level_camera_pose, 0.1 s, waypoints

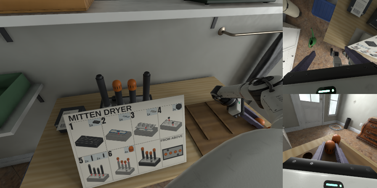R 622 539 370, 77 41 -48, -53 0 -85, 41. L -385 295 42, 0 100 0, 73 0 69, 128. Base. Head -32 42. Camera 570, 0 67 74, 100 0 0
R656635343577541452447500415041 L404574261500600500573500569128 B500500500 E500500

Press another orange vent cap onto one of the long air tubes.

R656635343577541452447500415031 L404574261500600500574500568128
